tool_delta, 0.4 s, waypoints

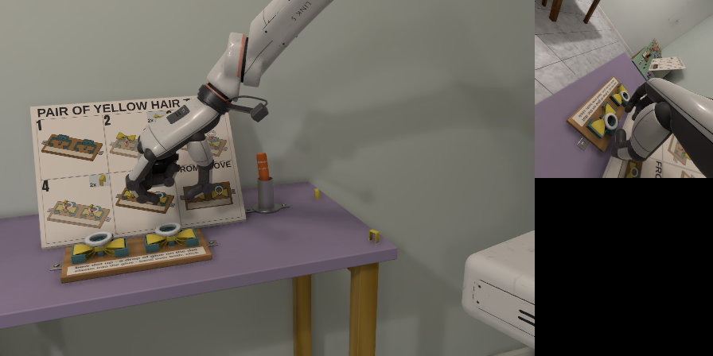R -184 307 877, -12 97 19, -91 -3 -41, 27, tips 23 33 155, 23 100 156, 9 62 105, -14 57 94, -30 55 85. Base. Camera 393, -1 29 96, 100 3 0

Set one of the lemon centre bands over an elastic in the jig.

R500500500500500500528t501477520i497529520m499500500r500500500l500500500 B500500500
